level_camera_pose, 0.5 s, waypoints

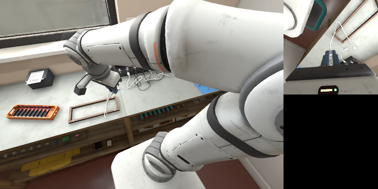R -121 368 331, 12 96 24, -90 0 44, 11. Base. Camera 572, 0 77 64, 100 0 0
R470592333512596524410500544011 B500500500

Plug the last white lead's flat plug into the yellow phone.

R477594345508596526405500531000
